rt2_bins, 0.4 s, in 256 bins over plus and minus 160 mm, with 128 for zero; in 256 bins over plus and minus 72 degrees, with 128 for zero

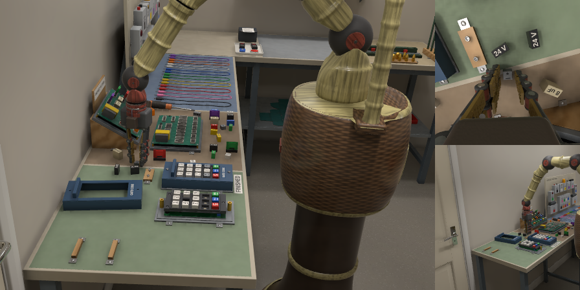R 674 65 32, 0 -1 -100, 99 -13 0, 27. Base. Camera 284 1449 797, 8 -89 -44, -99 -11 5

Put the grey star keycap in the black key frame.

0 128 128 127 128 128 128 233 128 128 128
